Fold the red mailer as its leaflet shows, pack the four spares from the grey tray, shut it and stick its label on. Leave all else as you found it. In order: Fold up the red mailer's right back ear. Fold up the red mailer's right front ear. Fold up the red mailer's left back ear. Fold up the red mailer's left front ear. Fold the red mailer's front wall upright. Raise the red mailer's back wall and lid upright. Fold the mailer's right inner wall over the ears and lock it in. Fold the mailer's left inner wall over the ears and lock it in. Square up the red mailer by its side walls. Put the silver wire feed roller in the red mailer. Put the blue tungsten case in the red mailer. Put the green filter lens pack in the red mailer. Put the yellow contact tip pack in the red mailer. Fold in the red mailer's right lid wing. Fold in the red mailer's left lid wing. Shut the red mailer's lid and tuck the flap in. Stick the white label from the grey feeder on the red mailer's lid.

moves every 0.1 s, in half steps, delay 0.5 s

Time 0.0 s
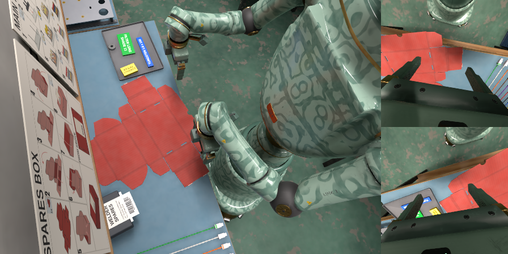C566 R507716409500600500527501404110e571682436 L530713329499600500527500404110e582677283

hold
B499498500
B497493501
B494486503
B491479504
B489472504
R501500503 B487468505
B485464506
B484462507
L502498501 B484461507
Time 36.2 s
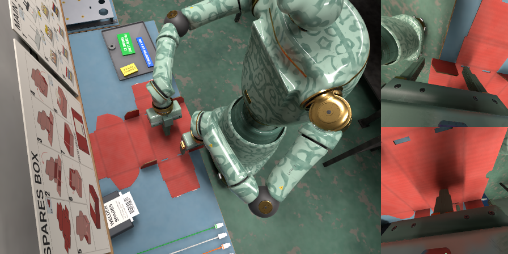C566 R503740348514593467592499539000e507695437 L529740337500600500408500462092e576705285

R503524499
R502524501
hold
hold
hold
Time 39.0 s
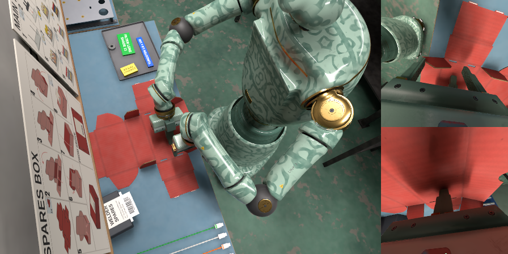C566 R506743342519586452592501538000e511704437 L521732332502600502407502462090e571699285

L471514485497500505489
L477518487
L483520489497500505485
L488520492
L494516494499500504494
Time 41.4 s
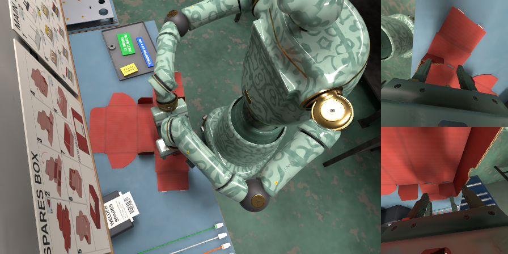C566 R511727343523586455593494536079e507695437 L509729327502600502407502462062e566696288

hold
hold
R498506499500500500500
hold
hold
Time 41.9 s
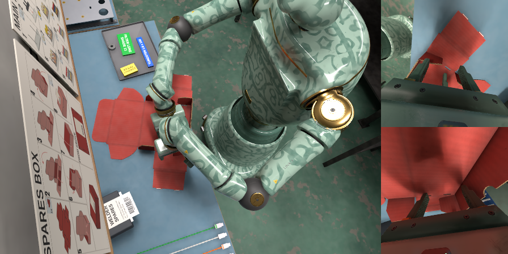C566 R509742343527586456593490537079e510702437 L507729326503600501407503462071e564695289

R502498501 L503510502
hold
hold
hold
R499472502502500504500
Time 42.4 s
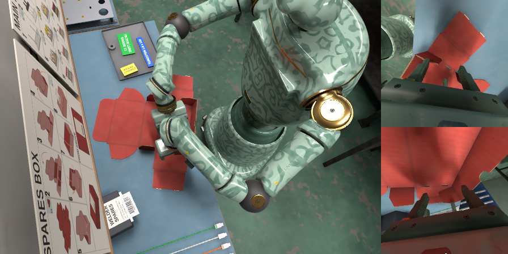C566 R510732343528584454593489536080e508698438 L509728326502600503407503463071e566695287

R498448503503498509500 L502512501
R513452509
R535472516
R556490524 L502514501
R569506527
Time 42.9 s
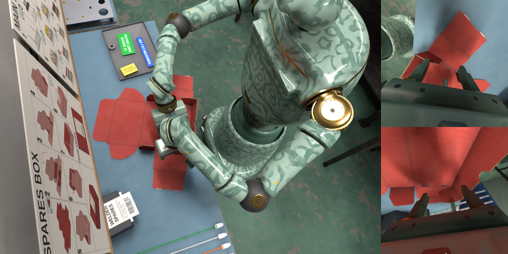C566 R511731343528584454593489536080e508698438 L509728326502600502407503463071e566695287

R551536520
R525562510
R504570501
R495566497
R486542493
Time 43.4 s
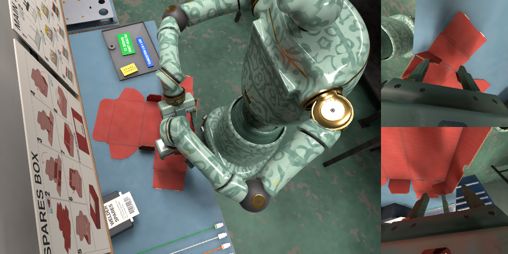C566 R517722346524586455593493537080e505692440 L509728327502600503407503463071e566695287

R477516492 L502514501
R473504489 L499516502
R473502489
R473504489 L500518500
R472504488
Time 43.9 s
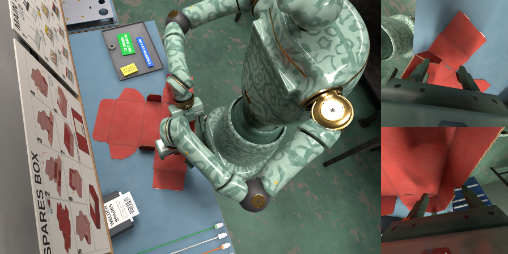C566 R524736348525586455593493537080e509702444 L509728327502600503407503463071e565695287

R472504488
R473504487 L503516499
R473504487
R476504489
R486504493
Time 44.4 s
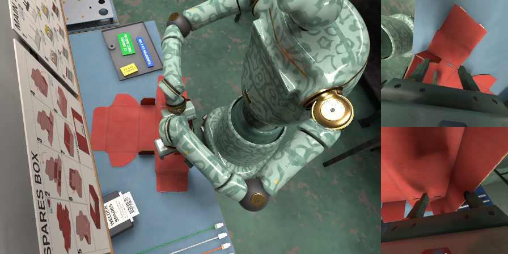C566 R517739346525586455593492537080e509702441 L508729327502600503407503462070e565695288

hold
hold
hold
R499508490502494501500 L502514497
R501518481502488501500 L499514494
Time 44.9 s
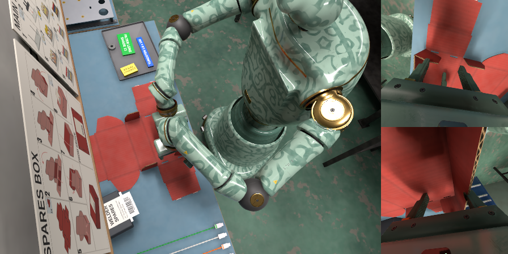C566 R510740343525586455593492537080e509701438 L508729327502600503408503462070e565695288

R500530483 L499514494
R498536492
R499534497
hold
hold
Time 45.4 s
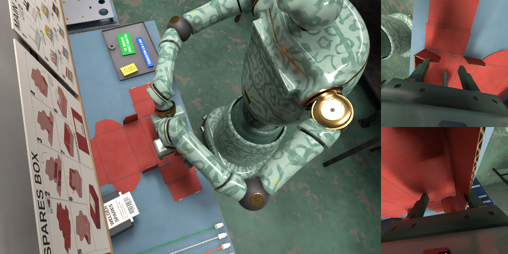C566 R510741342526586456591493540081e510701437 L507729327502600503408503462070e565696288

hold
L502492494496496502500
L496474488493490503514
L464474475
R502530497504498493497 L429490462499498502508
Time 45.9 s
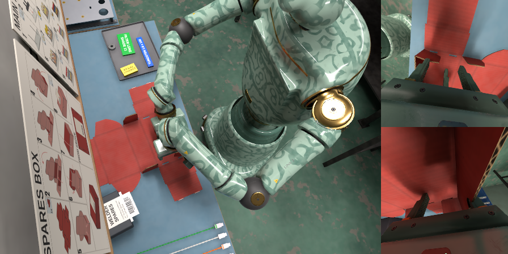C566 R509743341524586455591496542079e511702435 L507729326501600502408502462070e565696288

L412506455
L417518459
L449544475
L482568490
L498568496
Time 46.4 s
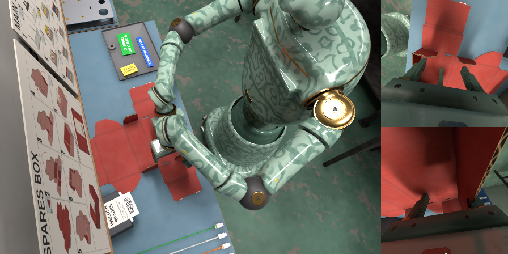C566 R509743341524586455591497542078e511702435 L503725323500600499409500458092e563692288

L501556498
L498534499500500500500
hold
hold
hold
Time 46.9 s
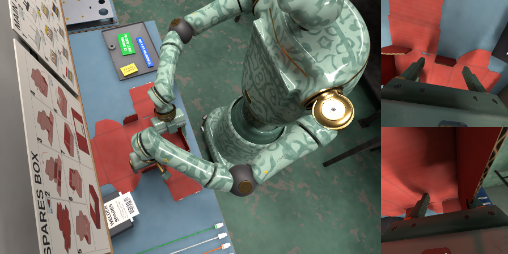C566 R509743340523586454591497542076e511702435 L490735316500600500409500458092e557696298

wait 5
L497504498
hold
hold
hold
R504532498 L507502493503500495496
R504534498 L517500492505500489500
L518498495505500489500
L514494500504500491500
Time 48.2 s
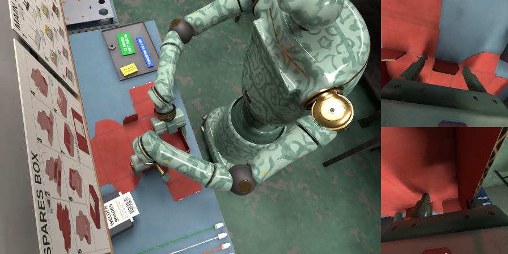C566 R509743340523586454591497542076e511702435 L490740317500600499409499458092e558700299

L512488503
L511484505502500497500
L513484506
L516484508
L519486511
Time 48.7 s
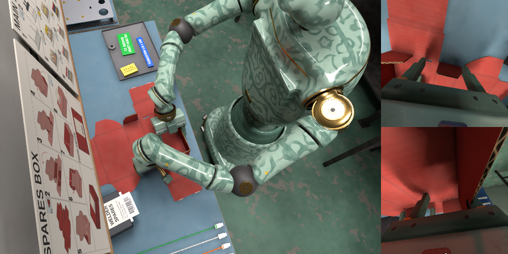C566 R509743340523586454591498542075e511702435 L493740316506600502409506458088e559699298

L522490510
L525492512
L529494515
L532500514504500493503
L533504515504500493504
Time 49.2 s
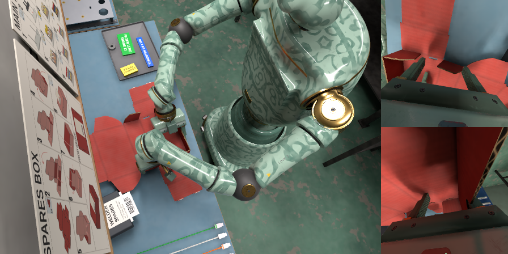C566 R509743340523586454591498542075e511703435 L496734317506600502410506458090e559696295

L532506514
L532510514503502492497
L530516513
L527522513504500491489
L522526510504500493500
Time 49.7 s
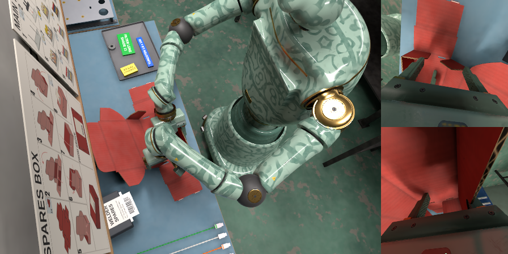C566 R509743340523586454591498542075e511703435 L502729320504600502410505458095e562693290

L516530506503500495486
L508530503501502498500
L504528501499502502494e511526505
L503528499499500502500
L502526501501500498500
